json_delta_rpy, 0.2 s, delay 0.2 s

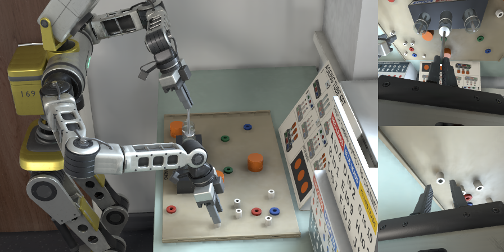R 484 -443 53, 29 -5 -96, 17 99 0, 36. L 417 -176 251, 37 -12 -92, 31 95 0, 7. Base. Camera 408 -1763 1214, 0 84 -55, 100 -3 -3

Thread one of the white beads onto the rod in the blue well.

{"right": {"position": {"x": -0.5, "y": 0.6, "z": -8.3}}, "left": {"position": {"x": -1.3, "y": 0.1, "z": -41.0}, "grip": 0.00}}
